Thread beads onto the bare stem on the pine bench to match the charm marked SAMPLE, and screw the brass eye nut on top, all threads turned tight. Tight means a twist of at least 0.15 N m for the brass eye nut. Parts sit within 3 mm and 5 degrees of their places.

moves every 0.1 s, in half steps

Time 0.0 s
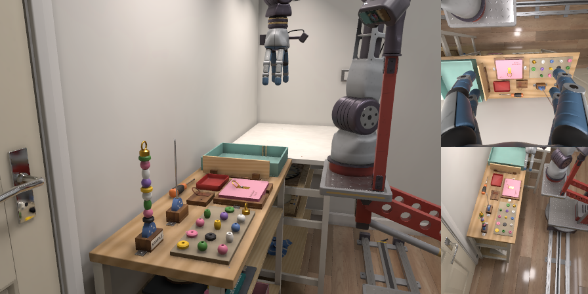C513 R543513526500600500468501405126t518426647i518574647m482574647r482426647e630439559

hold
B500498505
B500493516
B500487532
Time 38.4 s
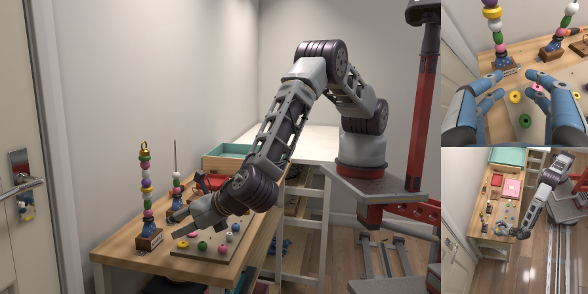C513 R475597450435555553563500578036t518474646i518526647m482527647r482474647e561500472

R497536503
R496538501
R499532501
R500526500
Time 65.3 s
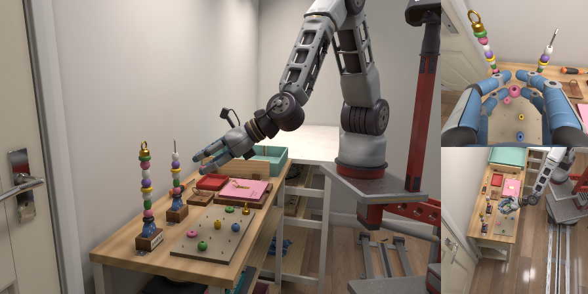C513 R487562473418555517520500598007t518488645i518510645m482518647r482482647e581456505

R469428565500516500500t500505498i500493497m500485494r500515494
R467428565500516500500
R462432563500514500500
R454436563500514500500
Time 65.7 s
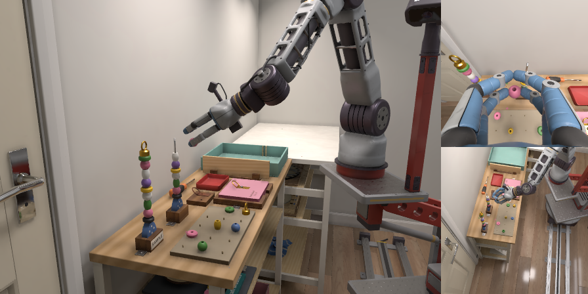C513 R479547487420555525530500595000t518492644i518505643m482517646r482483647e584451515

R447442561501512501500t500496501i500506502m500494498r500505498
R439450555501510501500
R438460547t500498501i500503501m500492498r500508498
R449476532500504500500t500503499i500496498m500487495r500513495
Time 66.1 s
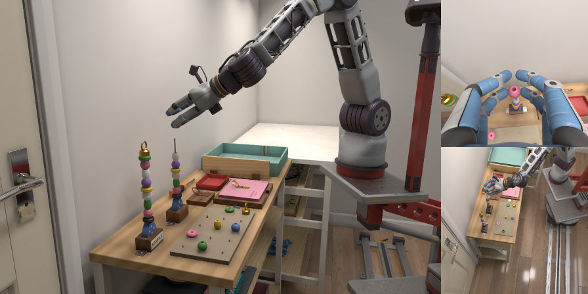C513 R468538497422555530536500593006t518488645i518510644m482517647r482482647e582450521

R465488518t500505498i500493497m500486495r500515495
R483496507
Rm500486495
Rt500499501i500502501m500490497r500510497
Rt500496502i500506502m500495498r500506498
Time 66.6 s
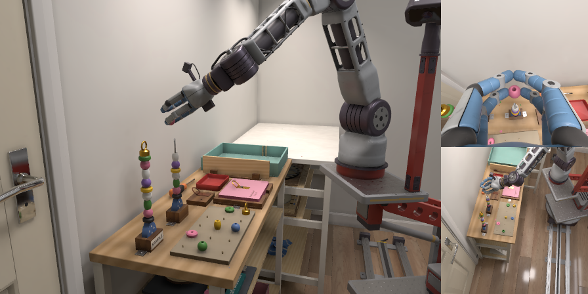C513 R463536500422555531537500593000t518491644i518506643m482517646r482482647e580451522

Ri500506502
Rt500501500i500499500m500489497r500511497
Rt500505498i500493498m500485495r500515495
hold
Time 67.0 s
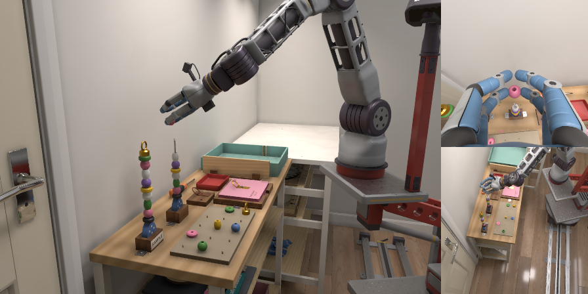C513 R463536500422555531537500593000t518491644i518507644m482517647r482482647e580451522

R501504499t500502499i500496498
R504514496i500499499m500487495r500513495
R509526495t500495501i500506502m500494498r500505498
R512536492
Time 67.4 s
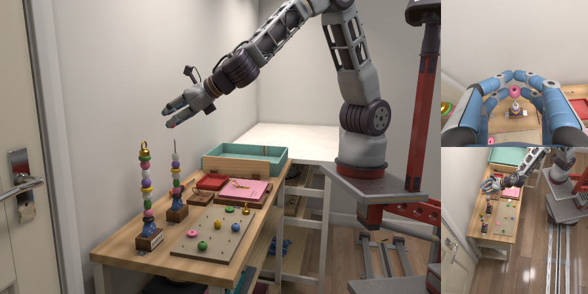C513 R464539499422555531537500593000t518491644i518506643m482517647r482482647e579451521

R510540494t500498501i500502501m500491497r500509497
R504540496t500504499i500494498m500486495r500514495
R501540499t500506498i500493497r500515495
R500546500
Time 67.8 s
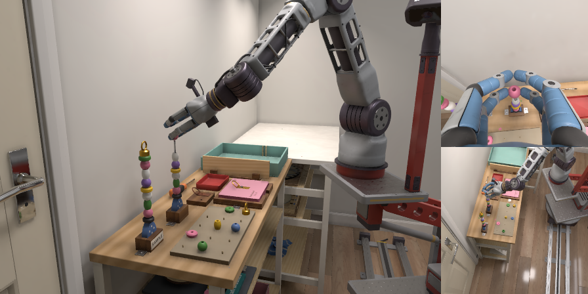C513 R466548498422555531537500593000t518491644i518506643m482517647r482482647e576453518

R500546500t500502499m500486495
R500540500t500497501i500504501m500492497r500508497
R501524499t500495501i500507502m500495498r500505498
R500512500t500492502i500510503m500499499r500501499
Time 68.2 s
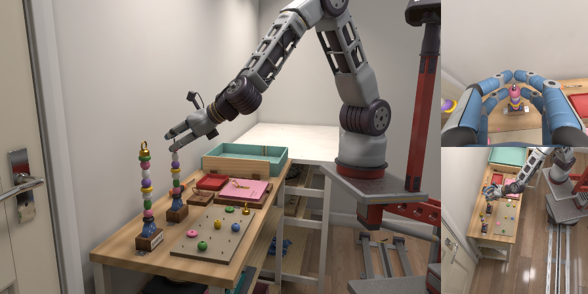C513 R466556498422555531537500593003t518489644i518508644m482517647r482482647e572456516

Rt500488502i500514503m500505500r500496500
Rt500487502i500515502m500508500r500493500
Rm500508500r500493500
Rm500505500
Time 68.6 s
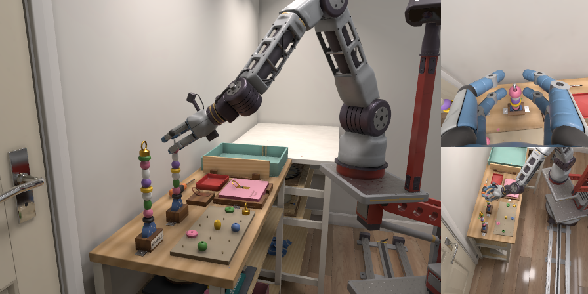C513 R466556498422555531537500593032t518475647i518524646m482524647r482476647e572456516

Rr500498500
R504500499
R513500494
R526500490
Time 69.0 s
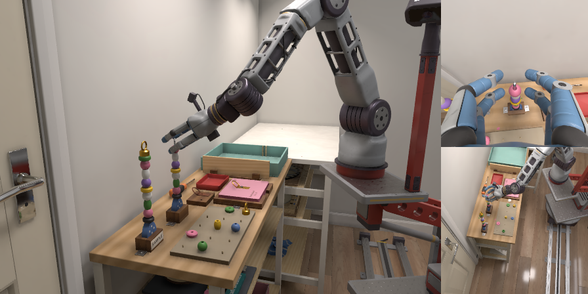C513 R467556498422555531537500593036t518474647i518526647m482526647r482474647e573456515

R543500483
R558506481500502500500
R563524487500506500500
R562544498500510500500
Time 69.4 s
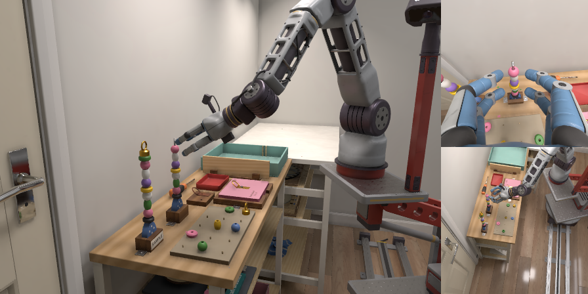C513 R476557495422554531537500593036t518474647i518526647m482526647r482474647e578454513

R559562506500514500500
R556570512500516500500
R554574516501518499500
R554574519501518499500
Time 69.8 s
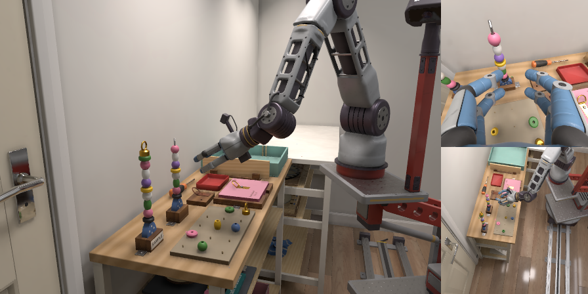C513 R489570497426554539547500588036t518474647i518526647m482526647r482474647e575459506

R553576517500518500500
R553574517499516499500
R549568516499516499500
R545558514500514500500
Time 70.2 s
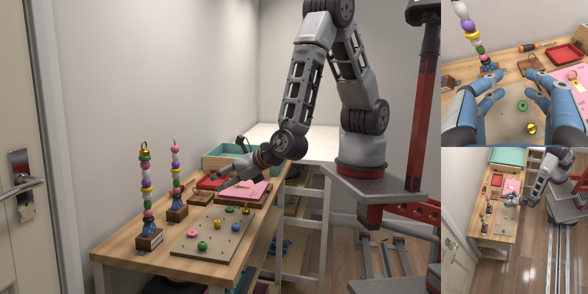C513 R502588501432555549559500581036t518474647i518526647m482526647r482474647e571466497

R531542510500510500500
R518526505501506499500
hold
hold
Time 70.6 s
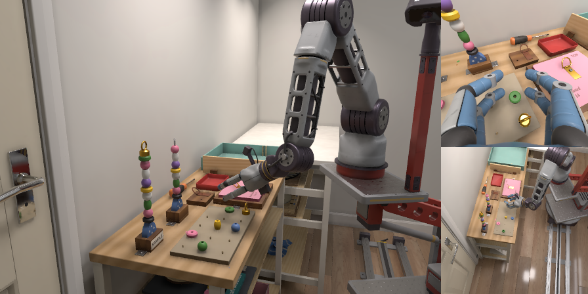C513 R507594503435554553563500578036t518474647i518526647m482526647r482474647e569471492

hold
hold
R500508503
R499520501
R497532503
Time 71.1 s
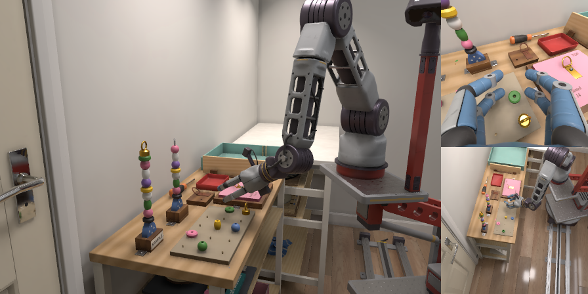C513 R507595503435554553563500578036t518474647i518526647m482526647r482474647e568472492

R496536504
R497536503
R497532500
R499528499
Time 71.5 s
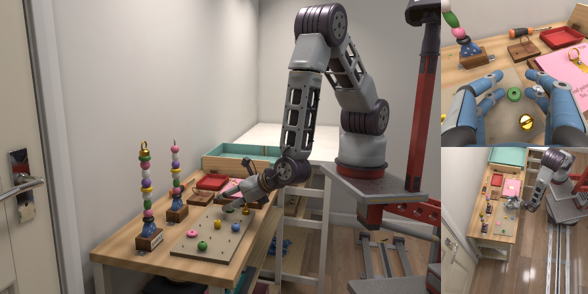C513 R506602504435554553563499578036t518474647i518526647m482526647r482474647e564478488

R500522500
hold
Rr500499500
R501506501499500499500
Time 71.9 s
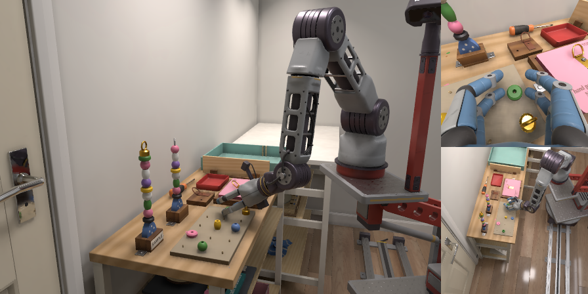C513 R506605504435554553563500578036t518474647i518526647m482526646r482474646e563480487

hold
Rt500503499i500498500m500499500r500501500
R501502499t500506499i500495500m500496500r500505500
R501500499500500500500t500509500i500492500m500492500r500508500
Rt500510500i500490500m500489500r500512500
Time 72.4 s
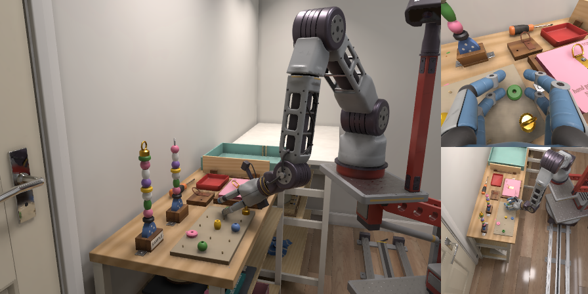C513 R506605504435554553563500578026t518480646i518522647m482525647r482477646e563480487

R500500500t500504500i500493500m500488500r500511500
Rt500504500i500495500m500492500r500499500
Rt500501500i500499500m500496499r500503499
Rt500504499i500495498m500492497r500509497
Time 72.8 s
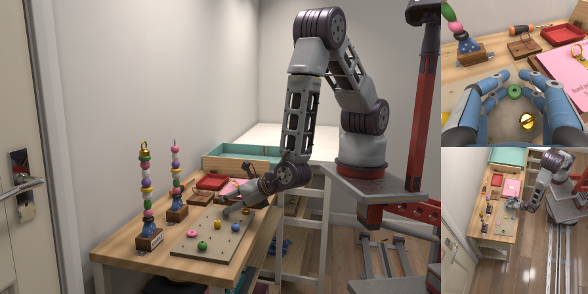C513 R506605504435554553563499578013t518486646i518515647m482521648r482479647e563480487

R499498501t500505498i500492497m500489496r500513496
R499488501m500489496
R500474500m500489496
R496454498500498500500
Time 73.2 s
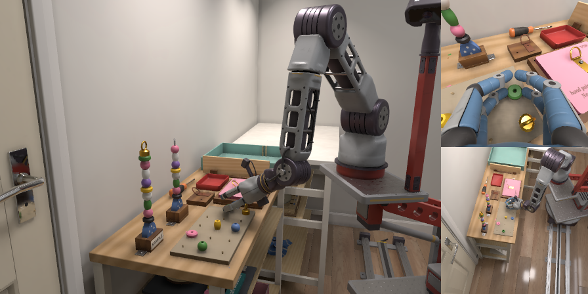C513 R506603504435554553563500578002t518490645i518508644m482520647r482480647e564477489

R488438495500496500500
R476424492500494500500
R467418490500490500500
R461412489500488500500
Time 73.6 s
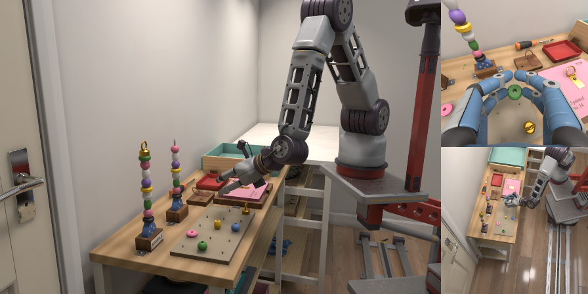C513 R502589502433554550560500580000t518491645i518507644m482520647r482480647e571466497

R460412488500486500500
R458412486500486500500
R458412486500488500500
R457412488499488501500
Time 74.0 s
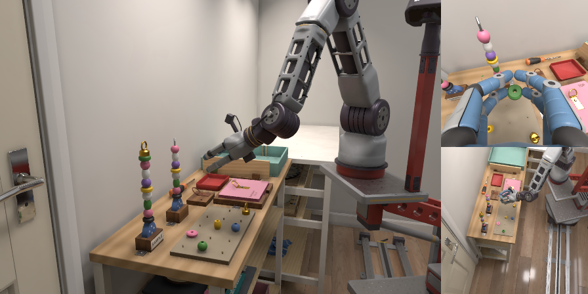C513 R492568499428555543551499586000t518491645i518507644m482520647r482480647e578456508

R457414488499486501500
R452416492501488501500
R449418494501488501500
R441424499500488500500
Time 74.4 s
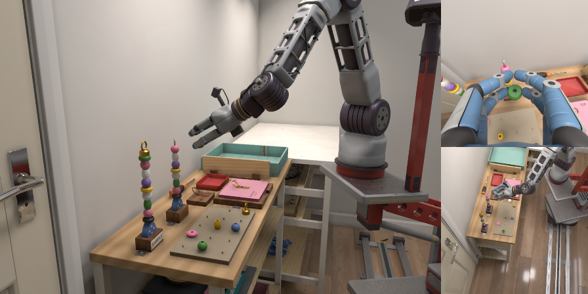C513 R482550496424554536542500591000t518491645i518507644m482520647r482480647e583451516

R435428505500490500500
R431442510500492500500
R434456516
R447474515499496501500
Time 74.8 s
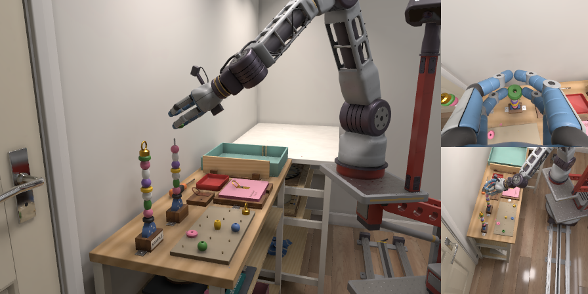C513 R469538498423555531537500593000t518491645i518507644m482520647r482480647e582450521

R467488511
R484494506
hold
hold
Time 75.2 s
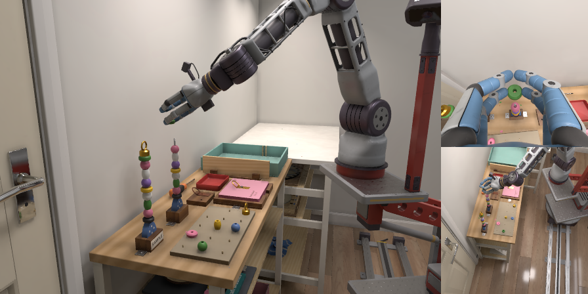C513 R463536500422555530536500593000t518491645i518507644m482520647r482480647e580451522

hold
hold
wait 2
R506514498
R512528495
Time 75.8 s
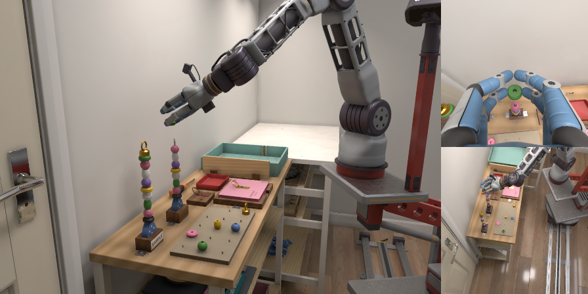C513 R463537500422555530536500593000t518491645i518507644m482520647r482480647e580451522

R515538492
R513542494
R507542496
R503538500
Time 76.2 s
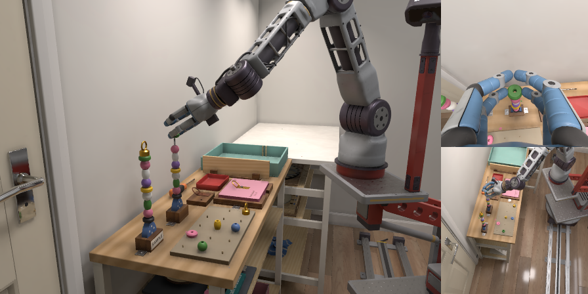C513 R466545498422555530536500593000t518491645i518507644m482520647r482480647e578453519

R500532500
R500524500
R500514500t500496501i500505501m500494498r500507498
R500506500501500501500t500488502i500514502m500502499r500498499
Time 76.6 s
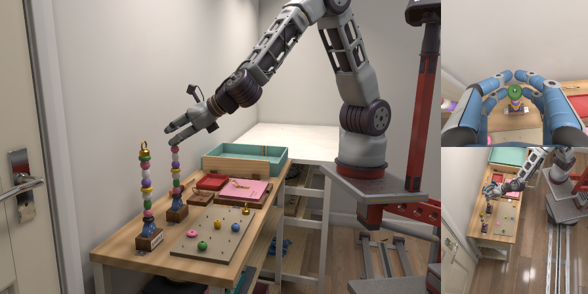C513 R466551498422555530536500593005t518489645i518509644m482521647r482480647e575454517

Rt500483502i500519503m500507500r500493500
Rt500486501i500516502m500507500r500492500
Rm500506500r500493500
Rm500503500r500497500
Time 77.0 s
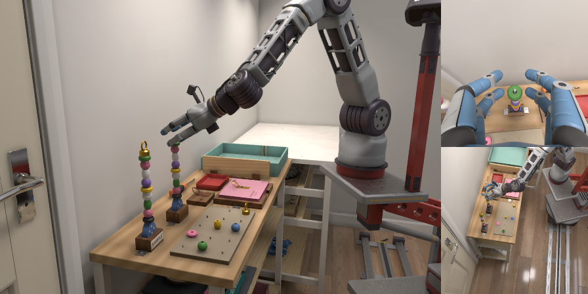C513 R466551498422554530536500593038t518473647i518527647m482528647r482472647e575454517

R503500500
R512500495
R526500490
R548500482499502499500
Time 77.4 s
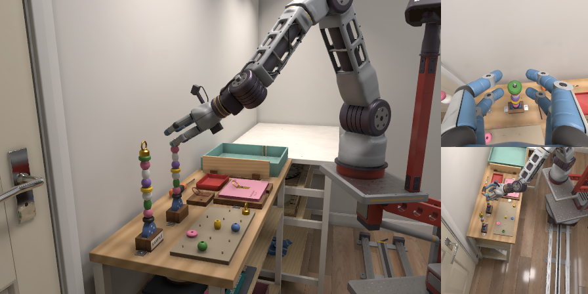C513 R470551497422554531536500593039t518472647i518527647m482528647r482472647e576454517

R565506477495504497500t500502500i500498500m500498500r500503500
R572520479479510489500i500497499m500497499r500504499
R572538487464520481500t500506499i500491498m500491498r500509498
R565546495457528476500t500501500i500499500m500499500r500501500
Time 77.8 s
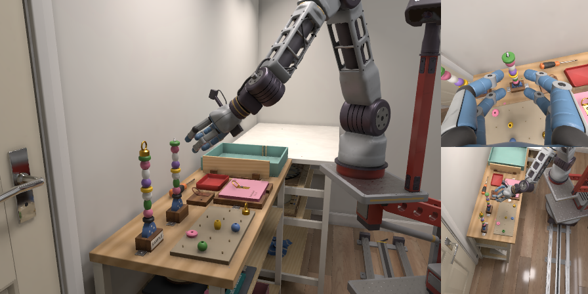C513 R485557493430566527547513588030t518476646i518522646m482523646r482478646e583450517

R560550498456532475500m500500501
R557552500456534472500
R554552500458536471500
R552552502462538469500
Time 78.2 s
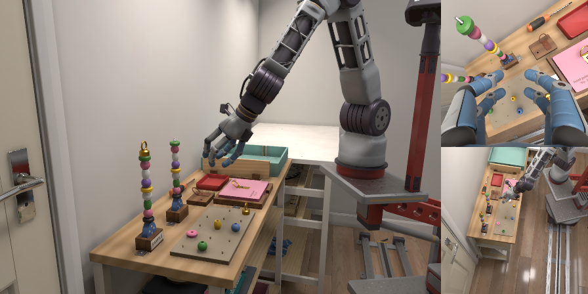C513 R498568493452586519571525566034t518475646i518525646m482525647r482475647e584449520

R551552503465538470500
R549552504468540467500
R551552506471542467500
R551554506474544464500
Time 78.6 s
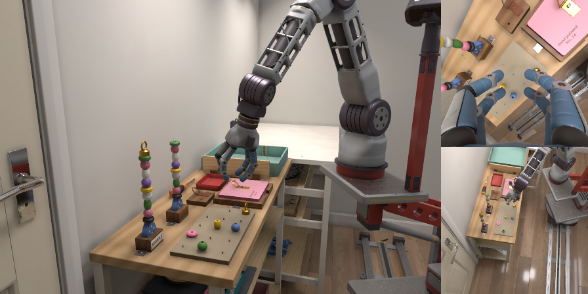C513 R510580494478597509592518535034t518475646i518525646m482525647r482475647e581450522

R548556506477542465500
R538564504482536471500
R529566506487528477500
R517556504492516485500
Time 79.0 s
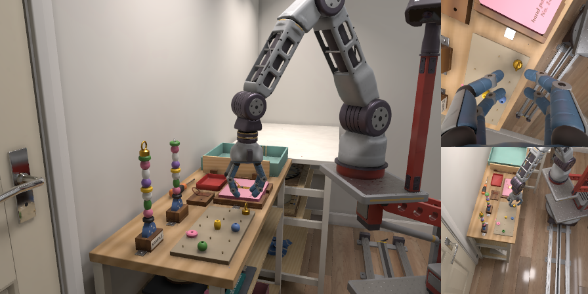C513 R518593495499600500600501510034t518475646i518525646m482525647r482475647e572455521

R507538502498506494500
R503518500
R500506500
R500500500
hold
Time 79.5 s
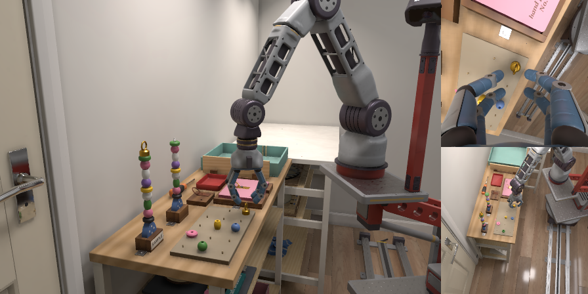C513 R519597495500600500600500509034t518475646i518525646m482525647r482475647e568457520

R500502500
R501512499
R502526496
R502542496
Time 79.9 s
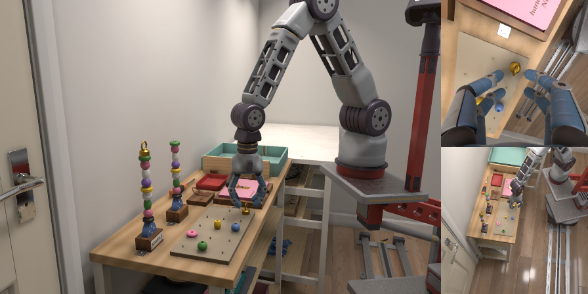C513 R519601494500600500600500509034t518475646i518525646m482525647r482475647e567459519

R501552499
R500546500
R500532500
R500514500
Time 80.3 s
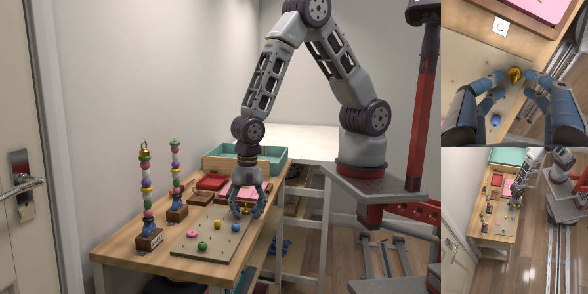C513 R519609494500600500600500509034t518475646i518525646m482525647r482475646e561464516

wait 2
R500500500t500503500i500497501m500496500r500503500
R500498500t500507500i500494501m500493500r500507500
R500498500501500499500t500510500i500491500m500490500r500510500
Rt500510500i500488500m500494500r500510500
